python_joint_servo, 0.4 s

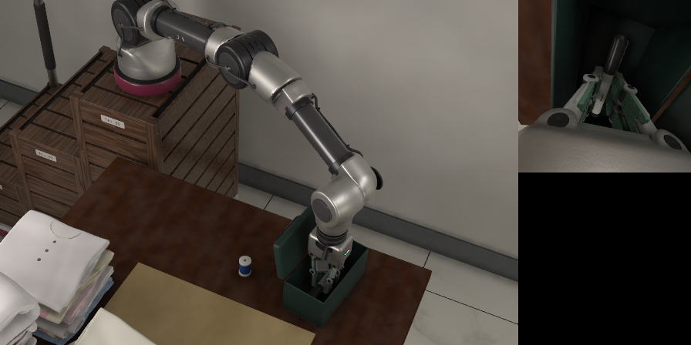R joints 24 71 42 1 67 75, 940 -463 39, 0 1 -100, -99 17 0, 17. Camera 1234 -1533 1419, -29 66 -70, 90 43 3
arm.servo_j([0.427, 1.232, 0.736, 0.011, 1.174, 1.306])
arm.gripper.move(0.017)

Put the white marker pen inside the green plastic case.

arm.servo_j([0.427, 1.251, 0.731, 0.012, 1.159, 1.305])
arm.gripper.move(0.027)
